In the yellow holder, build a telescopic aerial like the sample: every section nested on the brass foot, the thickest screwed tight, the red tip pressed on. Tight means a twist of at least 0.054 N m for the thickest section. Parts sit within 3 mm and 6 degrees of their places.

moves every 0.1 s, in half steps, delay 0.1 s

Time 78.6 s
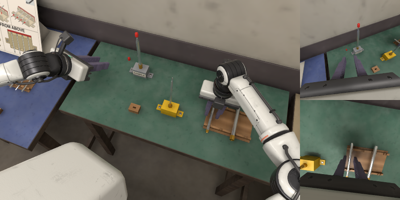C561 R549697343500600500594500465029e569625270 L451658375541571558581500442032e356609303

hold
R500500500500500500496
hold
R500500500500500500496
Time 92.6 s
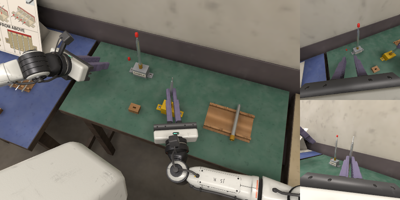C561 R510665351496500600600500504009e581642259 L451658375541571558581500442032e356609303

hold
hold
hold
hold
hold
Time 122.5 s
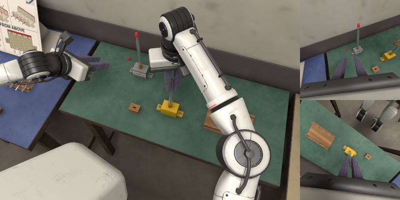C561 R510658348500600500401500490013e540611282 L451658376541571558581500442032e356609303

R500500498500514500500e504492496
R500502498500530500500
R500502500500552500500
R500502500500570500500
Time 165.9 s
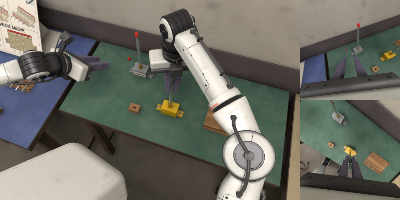C561 R510659348500600500599500510012e540607280 L451658375541571558581500442032e356609303

R500516500
R498516500
hold
hold
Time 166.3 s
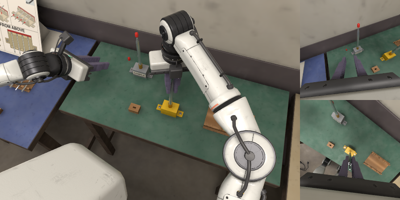C561 R510660347500600500600499510012e541607280 L451658375541571558581500442032e356609303

hold
R500508502500500500496
R500504502
hold
R500500500
hold
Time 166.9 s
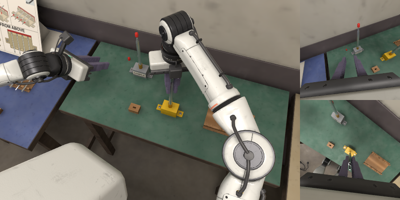C561 R510661348501600500600499510012e540607281 L451658375541571558581500442032e356609303

hold
hold
R500500502500512500500
R500500502500526500500
R500500502500532500500
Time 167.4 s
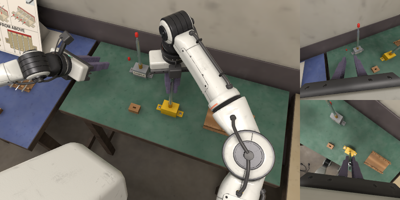C561 R510661348501600500600499503012e540607281 L451658376541571558581500442032e356609303

R500500500500530500500
R500500500500518500500
hold
hold
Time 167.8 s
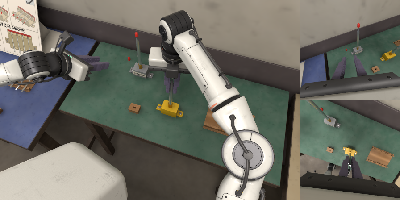C561 R510661348501600500599499486012e540607281 L451658376541571558581500442032e356609303

R500500500500508500492
R500500500500516500500e500492496
R500500500500518500500
R500500500500518500500
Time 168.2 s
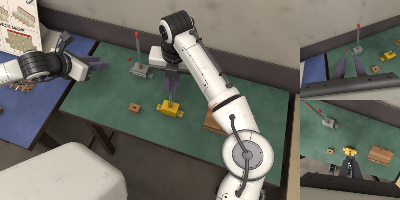C561 R510661348500600500598500479012e540607280 L451658376541571558581500442032e356609303

R500500500500518500500
R500500500500518500500
R500500500500520500500
R500500500500518500500
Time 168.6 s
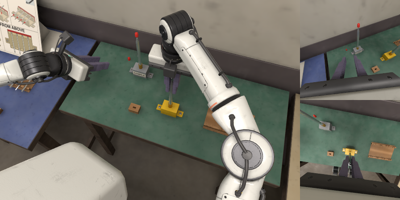C561 R510661348501600500594499466012e540606280 L451658375541571558581500442032e356609303

R500500500500510500500
hold
R500500500500502500500
hold
R500500500500502500534
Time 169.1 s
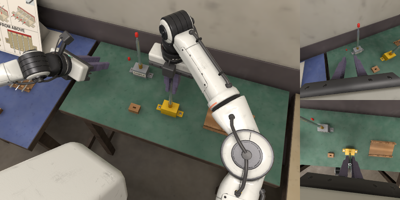C561 R510661348500600500591499460012e540606280 L451658376541571558581500442032e356609303

hold
hold
hold
hold
hold
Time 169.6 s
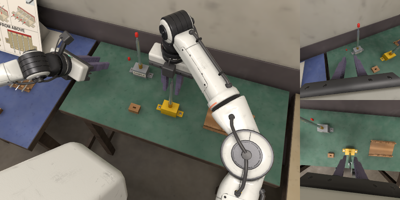C561 R510661348500600500591499459041e540606280 L451658376541571558581500442032e356609303

hold
R500498500
R500494500
R498486500
R498480500
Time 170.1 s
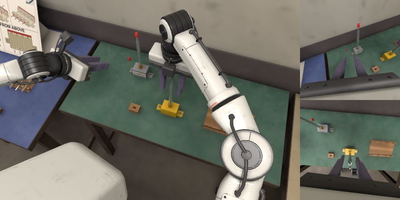C561 R510660348500600500591499459046e539606280 L451658376541571558581500442032e356609303

R500474498
R500468496
R498458498
R498452498
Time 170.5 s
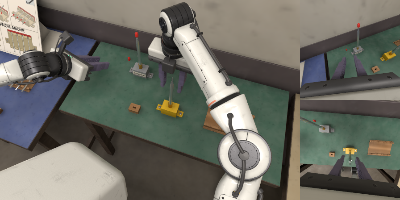C561 R510654348500600500591500459046e537604280 L451658376541571558581500442032e356609303

R500450500
R502450500502498500500
R504456498506496500500
R508462494508496500500e517472478
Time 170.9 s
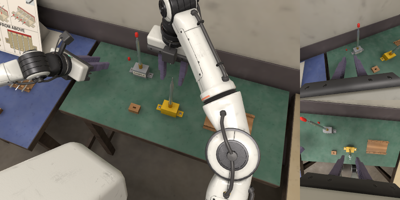C561 R510643348500600500591500459046e531601280 L451658376541571558581500442032e356609303

R512472490512494502500
R514482488516490502500
R516492486522488501500
R518498484524486503500
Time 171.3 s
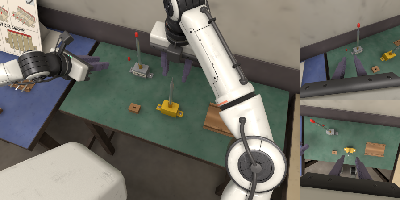C561 R512637346500600510593504465046e540595274 L451658376541571558581500442032e356609303

R519500481524484503500
R517504482526484503500
R518504484526486503500
R517502482526486503500
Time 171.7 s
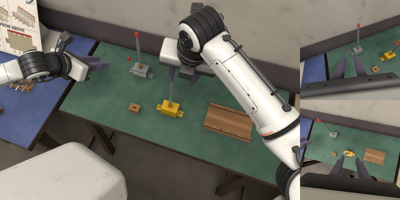C561 R516637342496595529597511477046e560594263 L451658376541571558581500442032e356609303

R517502482524484501500
R517500480524484501500
R517500482524484503500
R518500484526484503500e550526443
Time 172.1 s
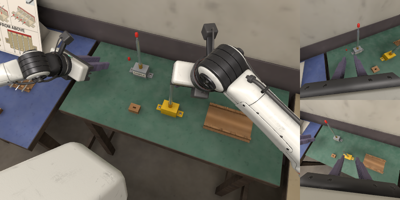C561 R520637338490588547598516491046e574599251 L451658376541571558581500442032e356609303

R516500484526486501500
R513500482526486501500
R515500480524484503500
R517498480524484503500
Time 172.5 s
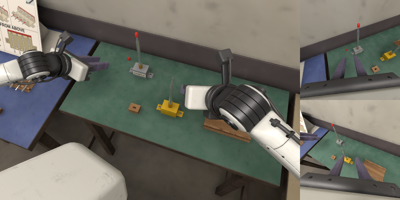C561 R523637334483576563598517506046e585605238 L451658375541571558581500442032e356609303

R517498480526486501500
R515500480526486501500
R515500478526484503500
R517500474526484503500
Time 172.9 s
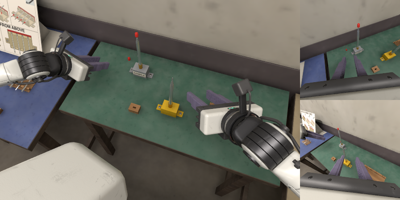C561 R527637329474562574596516521046e592616224 L451658375541571558581500442032e356609303

R517498474526484501500
R515498476524484501500
R513498476524484503500
R513498478526486503500
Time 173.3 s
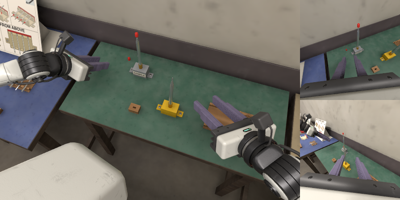C561 R531636323463545581593512536046e596627209 L451658375541571558581500442032e356609303

R513500478524486501500
R513500480522486501500
R511498482520488501500
R510498484518490501500
